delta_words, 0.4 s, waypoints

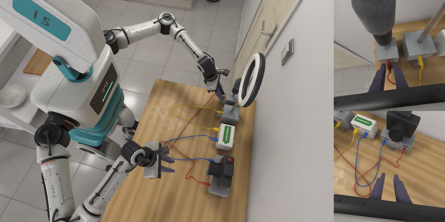R -1 825 157, 47 88 0, -1 0 -100, 28. L 289 914 564, 48 87 -14, -27 0 -96, 24. Base. Camera 1827, -2 89 46, 100 2 0

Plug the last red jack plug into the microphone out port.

R right 0 L left 4 up 13 away 1 tipaway 0 open 36 B500500500
